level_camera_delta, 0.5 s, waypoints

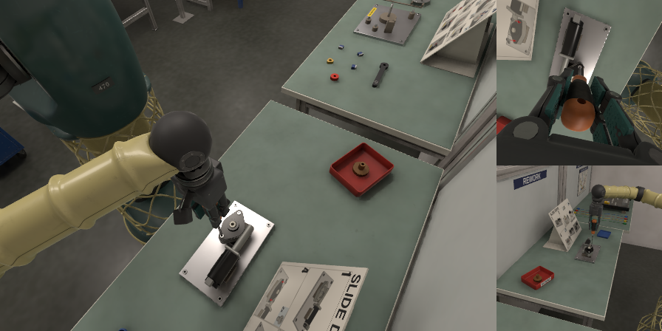R -118 533 251, 0 100 0, -85 0 53, 30. Camera 746, -6 83 56, 100 8 0

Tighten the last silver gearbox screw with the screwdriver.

R499494500500495500491
